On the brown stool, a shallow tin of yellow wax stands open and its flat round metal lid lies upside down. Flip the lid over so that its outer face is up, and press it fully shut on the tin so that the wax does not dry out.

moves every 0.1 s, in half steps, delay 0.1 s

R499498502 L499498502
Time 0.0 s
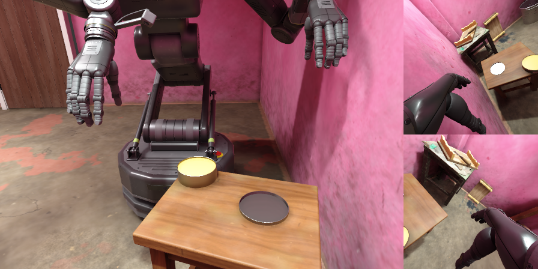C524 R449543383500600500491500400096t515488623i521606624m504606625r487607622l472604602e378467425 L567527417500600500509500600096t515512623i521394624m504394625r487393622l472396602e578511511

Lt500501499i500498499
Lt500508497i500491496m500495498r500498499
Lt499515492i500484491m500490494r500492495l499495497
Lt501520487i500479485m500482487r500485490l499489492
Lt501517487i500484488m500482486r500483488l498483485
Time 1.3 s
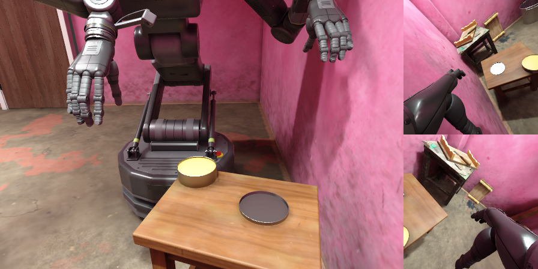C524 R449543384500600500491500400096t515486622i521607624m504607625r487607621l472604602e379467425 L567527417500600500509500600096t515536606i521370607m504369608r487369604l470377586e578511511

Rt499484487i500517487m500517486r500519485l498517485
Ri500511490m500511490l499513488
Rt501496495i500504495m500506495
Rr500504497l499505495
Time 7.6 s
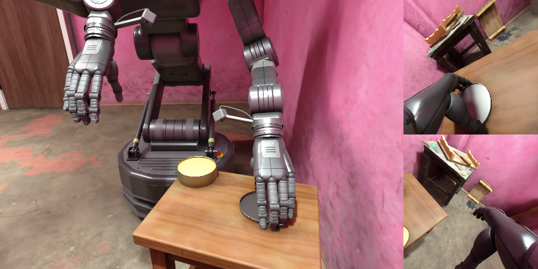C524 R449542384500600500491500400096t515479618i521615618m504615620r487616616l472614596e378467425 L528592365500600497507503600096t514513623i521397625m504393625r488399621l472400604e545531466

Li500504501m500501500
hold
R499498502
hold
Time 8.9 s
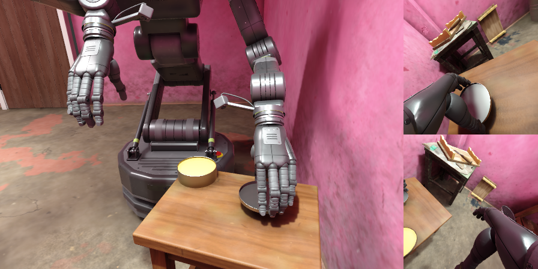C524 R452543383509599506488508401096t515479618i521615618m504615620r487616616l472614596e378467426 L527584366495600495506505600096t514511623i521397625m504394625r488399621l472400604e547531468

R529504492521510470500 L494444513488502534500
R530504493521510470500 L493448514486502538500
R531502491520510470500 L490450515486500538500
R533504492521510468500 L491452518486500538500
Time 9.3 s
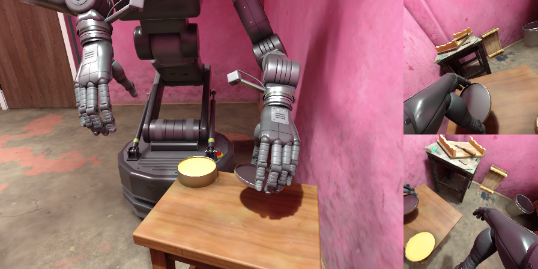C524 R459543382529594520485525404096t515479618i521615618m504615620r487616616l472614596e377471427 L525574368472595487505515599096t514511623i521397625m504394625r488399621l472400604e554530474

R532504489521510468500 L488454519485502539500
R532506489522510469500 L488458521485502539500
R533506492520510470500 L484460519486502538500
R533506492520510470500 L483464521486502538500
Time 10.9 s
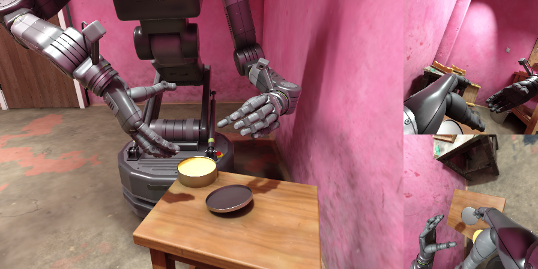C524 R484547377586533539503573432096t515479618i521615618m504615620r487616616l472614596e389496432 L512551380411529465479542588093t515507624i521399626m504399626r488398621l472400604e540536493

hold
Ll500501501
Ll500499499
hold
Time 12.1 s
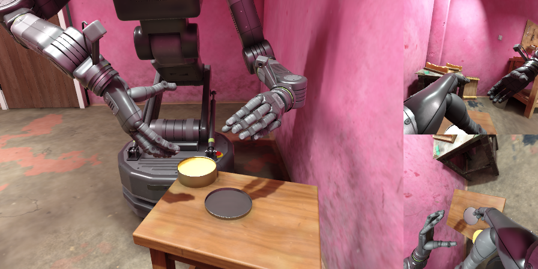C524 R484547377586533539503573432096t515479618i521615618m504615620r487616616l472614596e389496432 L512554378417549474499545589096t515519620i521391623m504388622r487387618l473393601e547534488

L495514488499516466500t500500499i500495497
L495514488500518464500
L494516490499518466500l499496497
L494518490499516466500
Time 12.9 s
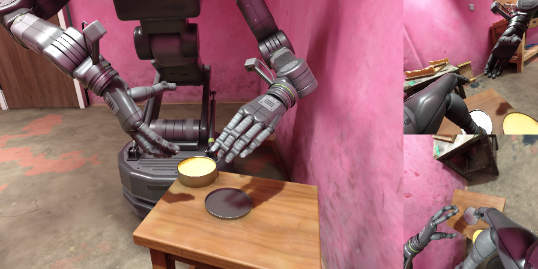C524 R484547377586533539503573432096t515479618i521615618m504615620r487616616l472614596e389496432 L511564374445583491539536585096t515518619i521389622m504388622r487387618l472392599e558527475

L493526492499516466500
L493528492499516466500
L493528492499516466500l500500499
L492528494497518465500l500501500
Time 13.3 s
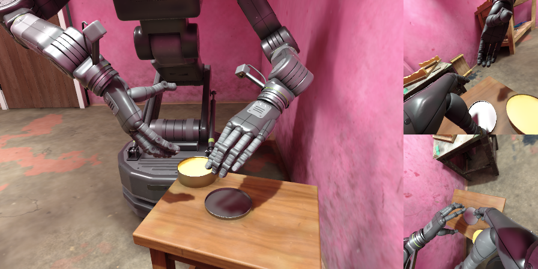C524 R484547377586533539503573432096t515479618i521615618m504615620r487616616l472614596e389496432 L510570372465593496556525579096t515518619i521389622m504388622r487387618l472389598e560524468

L492528494498518463500
L492532494500516464500
L491532496499516466500
L495538497499512475500l500500501
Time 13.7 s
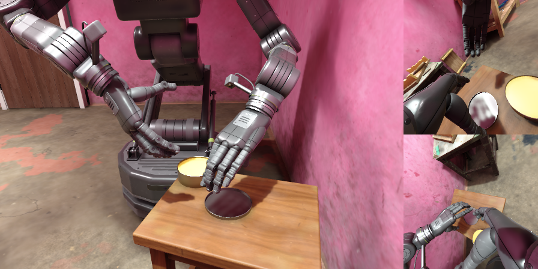C524 R484547377586533539503573432096t515479618i521615618m504615620r487616616l472614596e388496432 L510577370489599498569509571096t515518619i521389622m504388622r487387618l472390598e558523461

L496544498498506486500
L498542499
L498532499
L500516500500500500500
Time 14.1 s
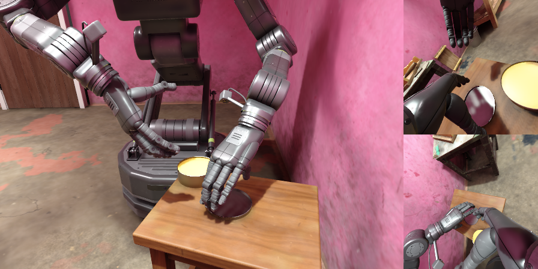C524 R484547377586533539503573432096t515479618i521615618m504615620r487616616l472614596e388496432 L510586370498600498573503568096t515518619i521389622m504388622r487387618l472390598e554523458

L497504501
hold
hold
hold
L499500502
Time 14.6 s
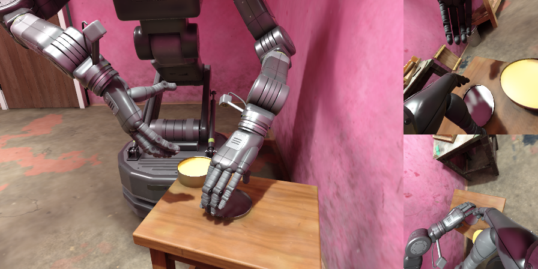C524 R484547377586533539503573432096t515479618i521615618m504615620r487616616l472614596e388496432 L510588370498600498573503568096t515518619i521389622m504388622r487387618l472390598e553524458

L500506500
L500514500
L500518500
L499518502
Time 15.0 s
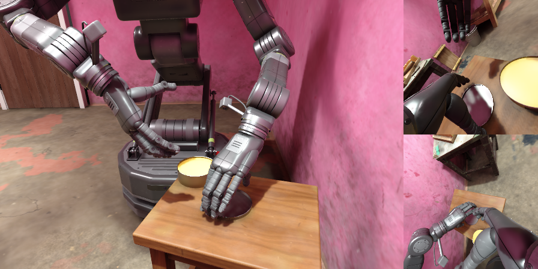C524 R484547377586533539503573432096t515479618i521615618m504615620r487616616l472614596e388496432 L510590370497600498573503568096t515518619i521389622m504388622r487387618l472390598e552524457

L499514502
L499510502
L500508500
hold
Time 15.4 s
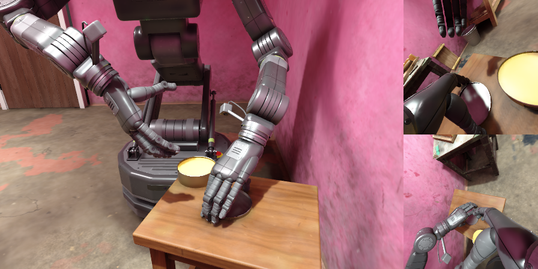C524 R484547377586533539503573432096t515479618i521615618m504615620r487616616l472614596e388496432 L510593370497600498573503568096t515519619i521389622m504388622r487387618l472390598e551524457

L499504502t499500501
Lt499499501
hold
Lm500499500
Lt499497501i500500499r500501500l500501501
Lt500492504i500510503m500505503r500507503l500508505
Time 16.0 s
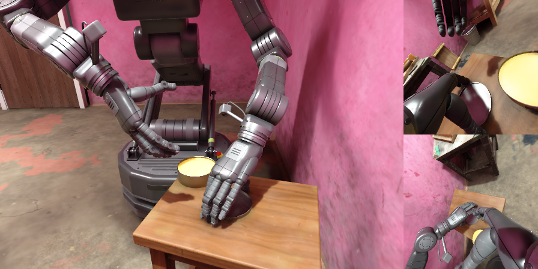C524 R484547377586533539503573432096t515479618i521615618m504615620r487616616l472614596e389496432 L510593369498600498573503568096t515520619i521389622m504387621r487387618l472390598e550524456

L501502503t500488505m500511504r500511503
L503502504500502500500t500495501i500503501m500501500r500508503
L502504505t500490503i500503501m500502500r500505501l500503502
L502502505
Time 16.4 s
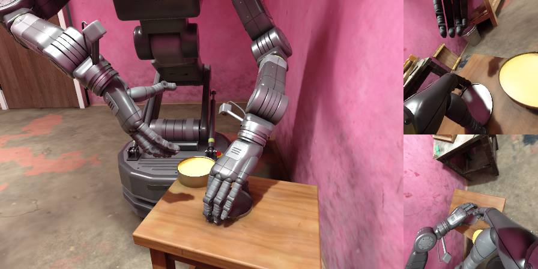C524 R484547377586533539503573432096t515479618i521615618m504615620r487616616l472614596e389496432 L510593369498600498573503568096t516517621i521398625m504391624r488397621l472398603e550524456

Lt499491503
Lt499493502
hold
hold
L499500502
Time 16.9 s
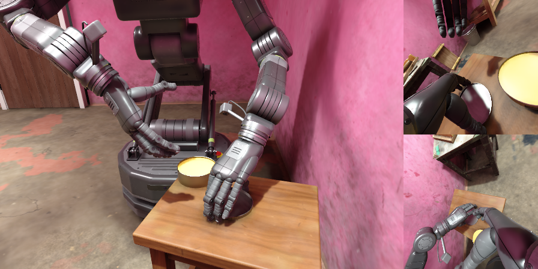C524 R484547377586533539503573432096t515479618i521615618m504615620r487616616l472614596e389496432 L510593369498600498573503568096t515514622i521397625m504392623r488398622l472400604e551524456

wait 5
L501498503
L501492503
L498484504
L498476504t500497501i500505502
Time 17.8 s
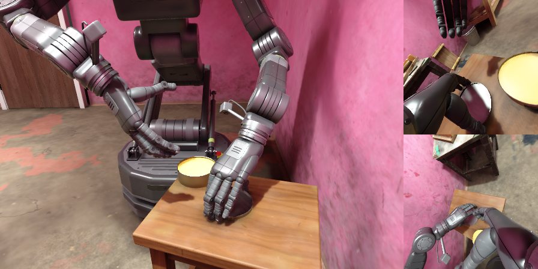C524 R484547377586533539503573432096t515479618i521615618m504615620r487616616l472614596e388496432 L510592370498600498574502568096t515513622i521397625m504392623r488398622l472400604e551524457

L499472502
L501476503i500507502
L499484502
Lt500492503i499511501m500505502r500505500l501504502
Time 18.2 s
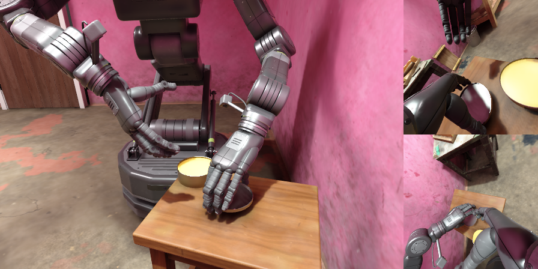C524 R484546377586533539503573432096t515479618i521615618m504615620r487616616l472614596e388496432 L510588370498600498574503568096t515514622i521397625m504392623r488398622l472400604e553524457

hold
Li499508501r500504500
Lt501489503i500506501
L499492502499500502500
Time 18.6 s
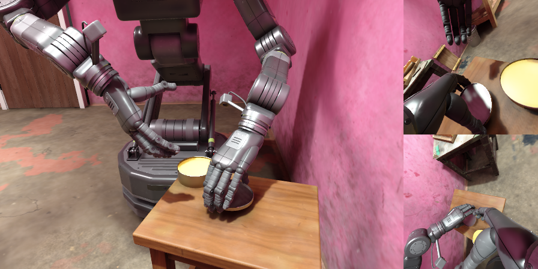C524 R484547377586533539503573432096t515479618i521615618m504615620r487616616l472614596e388496432 L510587370498600498574503568096t515515622i521400625m504397625r488403622l473403606e553523457

R501496503499500497500 L499484502499498506500
L501476503500498509500
R500496504500502496500 L500470504499498511500
R500496504 L502460505497496519500t500493502i499507501
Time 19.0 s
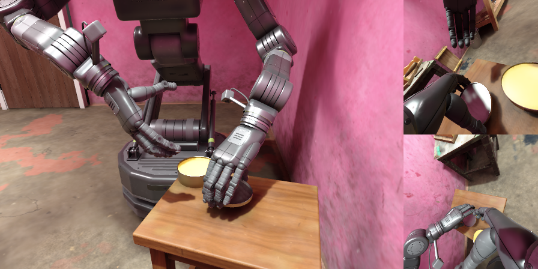C524 R485546377586532539504573432096t515479618i521615618m504615620r487616616l472614596e388497432 L510584370493600498573506568096t516514622i521399625m504397625r488403622l473404606e554523458

R499496506500502496500 L503454508498494530500t499494502i499506501m500499500
R499494506498502495500 L504450511499492538500i500506501
R497496505498504495500 L503450513498492539500i500507502
R496494504500502496500 L503452513498492539500t500491503i500508502
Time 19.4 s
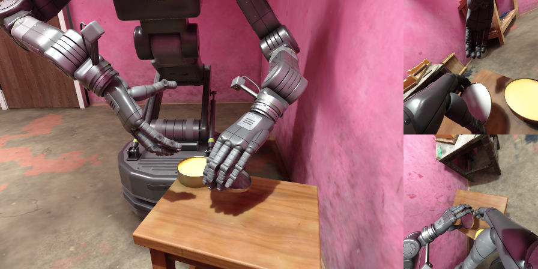C524 R485546378588529538505573431096t515479618i521615618m504615620r487616616l472614596e387498433 L510575371473596496567522571096t515515622i521399624m504396625r488403622l473404606e558523462

R497494505500502496500 L502456514498492539500m500501500
R497494505500502496500 L501458516498492539500t501491503
R497494505498502495500 L500460518498492539500r500501500
R498492504499502493500 L498460517497492541500
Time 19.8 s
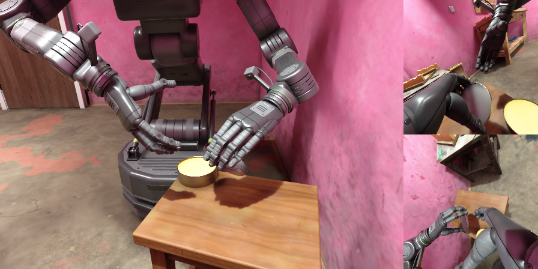C524 R485545379589527536506573431096t515479618i521615618m504615620r487616616l472614596e386499434 L509566374448585492554539574096t515514622i521399625m504397625r488403622l473404606e559525469

R497494505499502493500 L498464517497492541500
R499496506500502496500 L500468518498492539500
R499496506500502496500 L497470519500492540500
R502494505500502496500 L496472521498492539500
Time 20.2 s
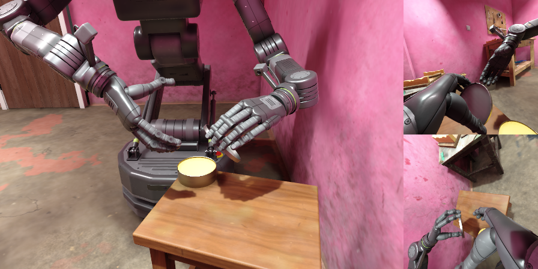C524 R485544379591523535508572431096t515479618i521615618m504615620r487616616l472614596e384500436 L509559377427567487536553576096t515514622i521399625m504397625r487403622l473404606e555529475

R502496505498502495500 L496474521498492539500
R504496506498502495500 L497476519498492539500
R504496506500502496500 L497478519498492539500
R506496505500504496500 L496480518497492541500
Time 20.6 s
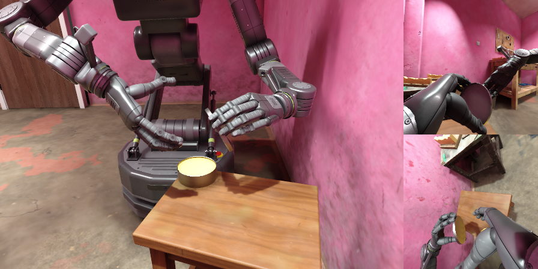C524 R485544380592520533509571430096t515479618i521615618m504615620r487616616l472614596e384501437 L508553381412545482516562577096t515514622i521399625m504397625r487403622l473404606e549533481

R508496506498504495500 L495482520497492541500
R511498510498502495500 L495484520498492539500
R512498508500502496500 L495486520498492539500
R514500507500502496500 L494490517498492539500
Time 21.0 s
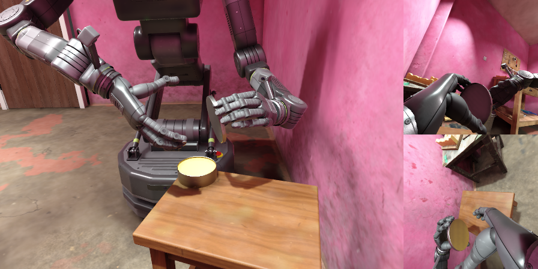C524 R487544381593518531510571430096t515479618i521615618m504615620r487616616l472614596e383503438 L507549384405519476493564577096t515514622i521399625m504397625r487403622l473404606e540536484

R514500507 L494492517498492539500
R513500506499500497500 L495494515497494537500
R510498507 L496494512498494530500
R506498505 L496496507498496521500
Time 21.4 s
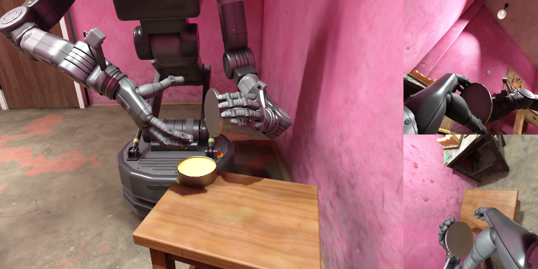C524 R490544382594516531511570430096t515479618i521615618m504615620r487616616l472614596e385504438 L506547387404493471473560575096t515514622i521399625m504397625r487403622l473404606e530538486

R504498502 L497496505500498513500
R502498501 L498498504501498507500
hold
L499498502499500502500
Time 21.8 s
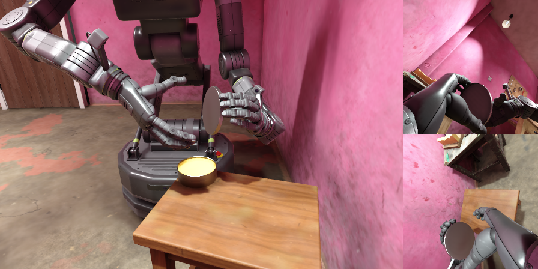C524 R491544382594516531511570430096t515479618i521615618m504615620r487616616l472614596e386504438 L505547388406484469466558574096t515514622i521399625m504397625r487403622l473404606e526539486

hold
hold
R532504512498506504500
R563512522496510507500
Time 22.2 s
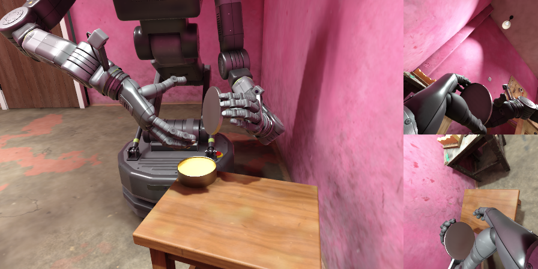C524 R491544382594516530511570430096t515479618i521615618m504615620r487616616l472614596e386504438 L505547387406484469466558574096t515514622i521399625m504397625r487403622l473404606e526539486

R567510527496508507500
R544506515
R521502506
R513502506
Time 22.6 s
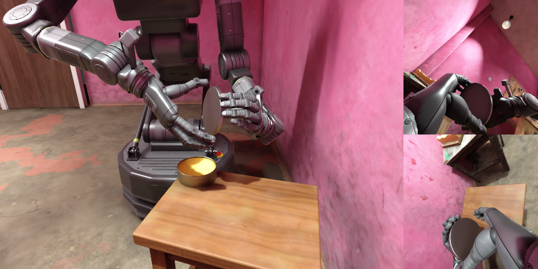C524 R502547386595520526505569428096t515479618i521615618m504615620r487616616l472614596e391502435 L506547388406484469466558574096t515514622i521399625m504397625r487403622l473404606e526539486

R504500504
hold
hold
R499496502498500499500t500502502i500498502m500497502r500498502l500497502
Rt500508505i500492505m500492505r500493505l500492506
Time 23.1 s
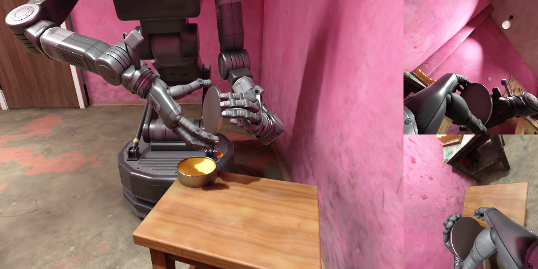C524 R504547386594520526505569428096t515479618i521615618m504615620r487616616l472613596e393503435 L505547388406484469466558574096t515514622i521399625m504397625r487403622l473404606e526539486

Rt500511506i500488507m500488505r500488505l500490507
Rt500514505i500486505m500488503r500487504l500490506
Rt500506502i500494502m500495501r500490501l501495503
Rt500501500i500499500l500498501
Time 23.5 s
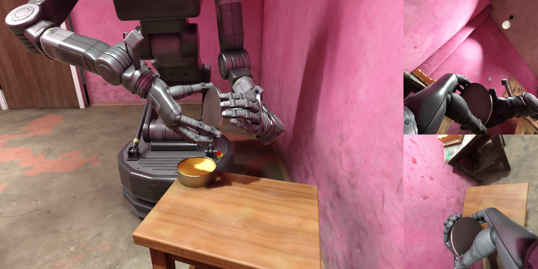C524 R503547386595520526505569428096t515487623i521604625m504603625r487603622l472601604e393503435 L506547388406484469466558574096t515514622i521399625m504397625r487403622l473404606e526539486

Rt500507502l500498501
Rt500510503i500498500m500498500
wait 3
Lt500496501i499504501
Lt499500500i500501500
Lt500501500i500499500m500499500r500499500l500499500
Lt500501499i500498500m500498500r500498500l500498499
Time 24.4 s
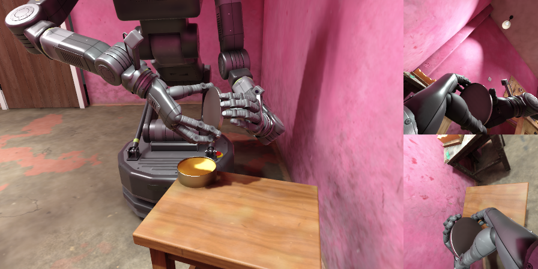C524 R503547386595520526505569428096t515487623i521604625m504603625r488599621l472599605e393503435 L506547388406484469466558574096t515516622i521398625m504397625r487403622l473404606e526539486

Lt500502499i500498500m500497500r500497500l500497499
Lt500503498i500498500m500496499r500496500l500496498
Lt500504497i500492496m500494497r500491499l499492496
Lt500501499i500493497r500488497l499490494
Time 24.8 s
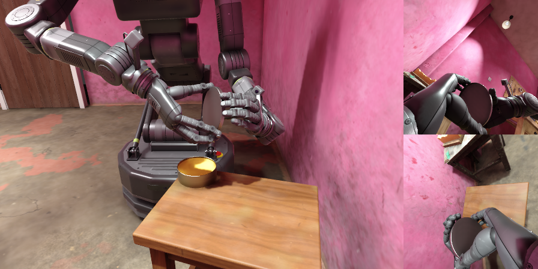C524 R504547386595520526505569428096t515487623i521604625m504603625r488599621l472599605e393503435 L505547388406484469466558574096t516518620i522394624m504393625r487399622l473400605e526539486

Lt501499500
Lt500498501
Lm500499500
hold
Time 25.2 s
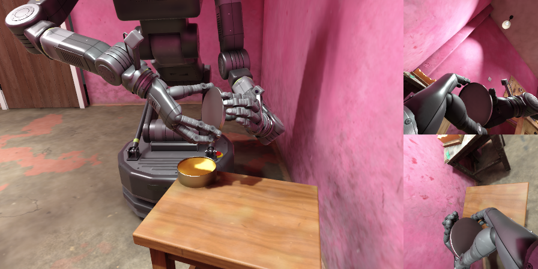C524 R504547386595520526505569428096t515487623i521603625m504603625r487599621l472599605e393503435 L505547388406484469466558574096t516518620i521392623m504389623r487389619l472391599e526539486

hold
hold
R496498500
R491496500497498501500 L503498504
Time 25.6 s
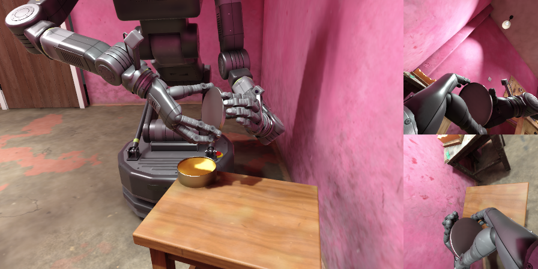C524 R504547386595520526505569428096t515487623i521603625m504603625r487599621l472599605e393503435 L505547388406484469466558574096t516517620i521392623m504389623r487389619l471391599e526539486

R487496500494492504500 L507498504
R487494500487486507500 L513500506
R487494498481482511500 L517502506501500498500e517498502
R487496500475478514500i500499500 L519502507502500496500e521498504
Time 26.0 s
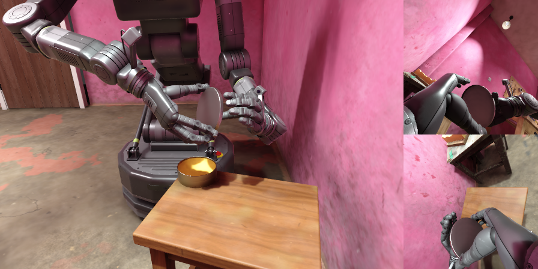C524 R501547386592525530508565424096t515487623i521603625m504603625r487599621l472599605e392502435 L507547388406484469466558574096t516517620i521392623m504389623r487389619l471391599e527539486

R486498502472476515500 L521502506501500494500e521498504
R487500504472474515500 L521504506501500494500e518498504
R488502505472474515500 L521506506503498495500
R490502506472474515500 L521506506504498493500
